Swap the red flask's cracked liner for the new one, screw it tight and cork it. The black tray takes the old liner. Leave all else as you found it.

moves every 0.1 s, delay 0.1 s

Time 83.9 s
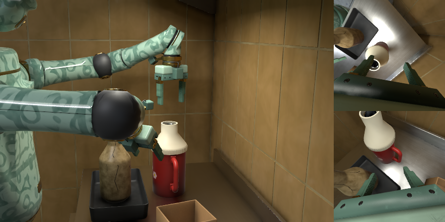C512 R485587504531576557589499454075e477534403 L504560561499600500578501562083e441530583

R460459507499484501500e498470502 L503493547500494499500
R461459513500484501500e498470510 L503495544501495499500
R462460518500484500500 L502496535501496500500
R463462521501485500500 L501496523
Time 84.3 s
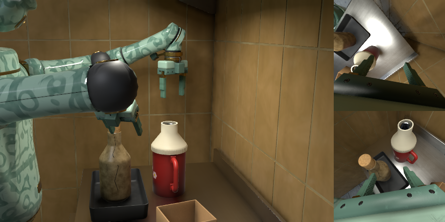C512 R469570508516577562597499475075e476522403 L506557581499600499573501568083e439528586

R472474521501488501500 L501498511501499499500
R484492519501493501500
R493502514 L500500500
R498502507500499500500 L500499500500500500500
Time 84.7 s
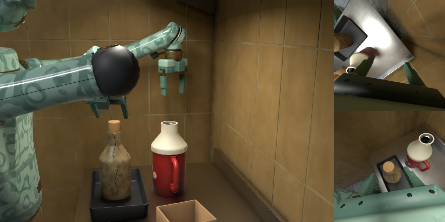C512 R459562517507576564599500489075e477517412 L506557585500600500572500569083e439528586

R499500502500499500500
L499499499
hold
hold
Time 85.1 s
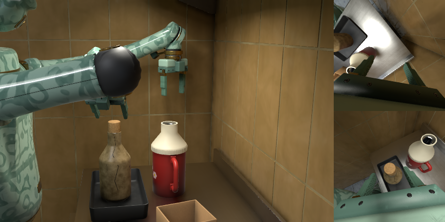C512 R459562517507576564599500490075e477517413 L506556585500600500572500569083e439528586

R500506505500500500481
R500513510
R501516513
R501515513
